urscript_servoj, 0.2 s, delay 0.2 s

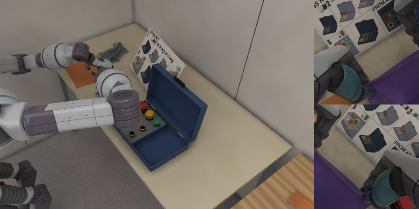R joints -51 141 61 116 47 -60 89, 713 -76 69, -1 0 -100, 100 8 -1, 0, tips 17 48 153, 28 62 154, 6 63 154. L joints 70 36 -45 115 32 -87 41, 723 102 69, -1 1 -100, -98 19 1, 0, tips 21 -47 154, 26 -65 155, 6 -60 154. Torso joints 418. Base. Camera 62 -1129 1263, 46 53 -72, 77 -64 2
servoj([-0.8904, 2.4614, 1.0662, 2.0214, 0.8225, -1.0457, 1.5588]) # right
rq_move(255) # right
set_thumb([0.017, 0.048, 0.153]) # right
set_index([0.028, 0.062, 0.154]) # right
set_middle([0.006, 0.063, 0.154]) # right
servoj([1.2241, 0.6240, -0.7828, 2.0035, 0.5670, -1.5108, 0.7129]) # left
rq_move(255) # left
set_thumb([0.021, -0.047, 0.154]) # left
set_index([0.026, -0.065, 0.155]) # left
set_middle([0.006, -0.060, 0.154]) # left
set_torso([0.418])
set_base([0.000, 0.000, 0.0000])

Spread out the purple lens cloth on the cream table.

servoj([-0.9172, 2.4958, 1.0584, 1.9231, 0.8237, -0.9896, 1.5298]) # right
set_thumb([0.024, 0.072, 0.144]) # right
set_index([0.029, 0.044, 0.147]) # right
set_middle([0.007, 0.057, 0.151]) # right
servoj([1.2435, 0.6002, -0.8022, 1.9032, 0.5597, -1.4426, 0.6803]) # left
set_thumb([0.024, -0.073, 0.144]) # left
set_index([0.028, -0.045, 0.147]) # left
set_middle([0.007, -0.053, 0.150]) # left
set_base([0.000, 0.000, -0.0001])
